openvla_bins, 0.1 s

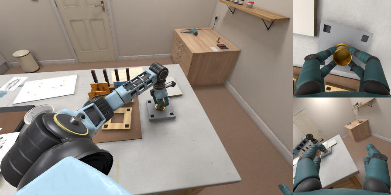R 382 223 310, 2 -58 81, 90 37 24, 112, tips 19 -66 131, 19 66 131, -19 66 131, -19 -66 131. L 77 34 759, 11 68 73, 36 66 -66, 26, tips 19 22 129, 19 -20 130, -19 -19 130, -19 20 130. Base. Head 45 45. Camera 623, 0 -71 -70

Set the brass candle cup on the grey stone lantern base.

128 128 128 128 128 128 255 128 128 128 128 128 128 128 128 128 128 128 128 128 129 129 128 128 128 26 128 128 128 128 128 128 128 128 128 128 128 128 128 128 128 128 128
